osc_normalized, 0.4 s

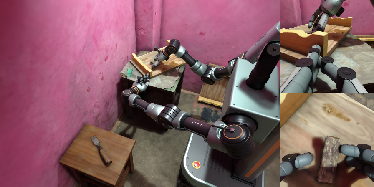R 622 -384 517, 58 -11 -81, 0 -99 14, 45, tips 0 -30 129, 12 27 131, -12 37 136. L 591 -201 527, -17 -98 -14, -99 17 -1, 0, tips 0 -17 141, 12 -20 157, -12 -20 157. Camera 227 703 1421, 29 -62 -73, -91 -41 -2

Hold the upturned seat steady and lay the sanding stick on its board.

[0.005, 0.000, 0.103, 0.000, 0.000, 0.000, 0.18, 0.000, 0.000, 0.000, 0.000, 0.000, 0.000, 0.000, -0.001, 0.005, 0.000, 0.000, 0.000, 0.000, 0.000, 0.000, 1.00, 0.000, 0.000, 0.000, 0.000, 0.000, 0.000, 0.000, 0.000, 0.000]
